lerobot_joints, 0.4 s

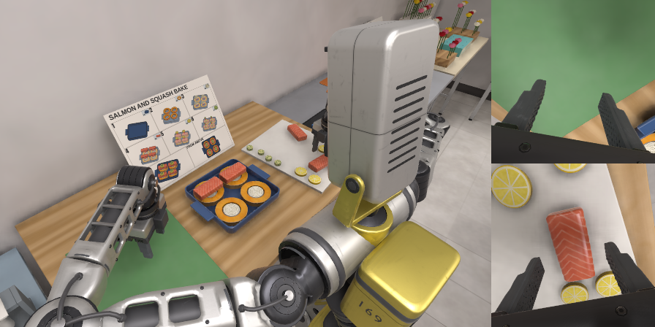R joints 74 79 -70 113 -91 95 -57, 373 -371 69, 0 0 -100, -100 0 0, 71. L joints 121 69 -114 117 -78 90 86, 376 300 122, 0 0 -100, 64 -77 0, 62. Torso joints 395. Base. Camera -89 412 755, 57 -50 -65, -64 -77 3
{"right_j1.pos": 73.9, "right_j2.pos": 79.5, "right_j3.pos": -70.4, "right_j4.pos": 113.4, "right_j5.pos": -91.4, "right_j6.pos": 94.6, "right_j7.pos": -56.7, "right_grip.pos": 64, "left_j1.pos": 121.4, "left_j2.pos": 68.7, "left_j3.pos": -114.2, "left_j4.pos": 117.0, "left_j5.pos": -77.9, "left_j6.pos": 89.8, "left_j7.pos": 85.8, "left_grip.pos": 56, "t1.pos": 395.3, "forward.pos": 0.0, "left.pos": 0.0, "turn_left.pos": 0.0}

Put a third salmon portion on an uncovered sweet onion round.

{"right_j1.pos": 70.8, "right_j2.pos": 79.5, "right_j3.pos": -72.1, "right_j4.pos": 113.0, "right_j5.pos": -93.8, "right_j6.pos": 90.4, "right_j7.pos": -56.6, "right_grip.pos": 64, "left_j1.pos": 121.4, "left_j2.pos": 68.7, "left_j3.pos": -114.2, "left_j4.pos": 117.0, "left_j5.pos": -77.9, "left_j6.pos": 89.8, "left_j7.pos": 85.8, "left_grip.pos": 56, "t1.pos": 395.3, "forward.pos": -0.1, "left.pos": 0.0, "turn_left.pos": 0.0}
